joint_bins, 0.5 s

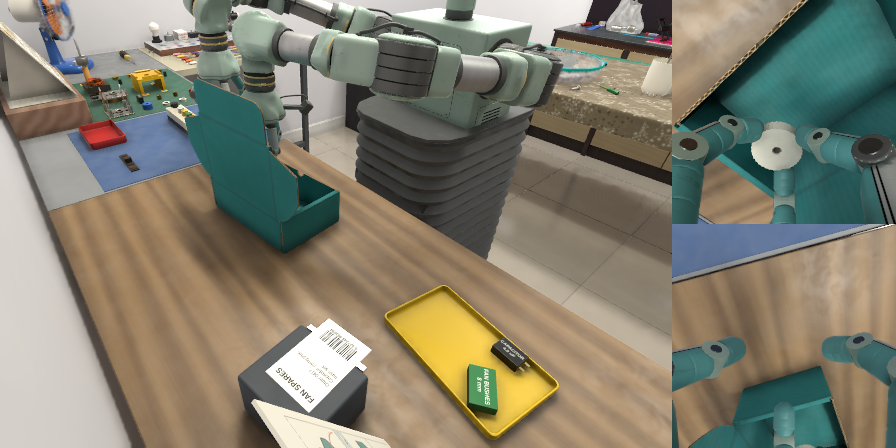R joints 118 43 -112 95 -103 105 56, 513 -262 151, 0 0 -100, -74 67 0, 65, tips 0 -40 143, 35 20 143, -35 21 143. L joints 102 0 -93 74 -117 110 126, 523 -69 115, 6 1 -100, 4 100 2, 32, tips 0 18 146, 23 -13 147, -24 -13 146. Torso joints 246. Base. Camera 874 622 512, -50 -63 -60, -79 62 1

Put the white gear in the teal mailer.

128 128 128 128 128 128 128 117 128 128 128 128 128 128 128 128 128 105 126 121 127 116 110 139 31 128 128 128 128 128 128 128 128 128 128 128 128 128
